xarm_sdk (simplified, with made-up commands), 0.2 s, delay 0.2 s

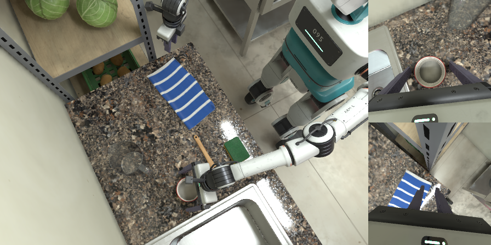R 548 -309 133, 7 -10 -99, -86 -51 -1, 36. L 766 209 25, 44 -14 -89, -29 -96 0, 128. Camera 781 293 1147, -12 -27 -95, -88 48 -3
right.set_servo_cartesian([548.4, -309.4, 132.7, -179.6, -6.9, -59.1])
right.set_gripper_position(237)
left.set_servo_cartesian([766.0, 209.1, 25.2, -180.0, -27.7, -17.0])
left.set_gripper_position(849)

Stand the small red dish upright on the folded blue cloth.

right.set_servo_cartesian([548.4, -309.5, 132.6, -179.6, -6.9, -59.1])
left.set_servo_cartesian([766.2, 209.2, 25.5, -179.9, -27.6, -17.1])
left.set_gripper_position(584)
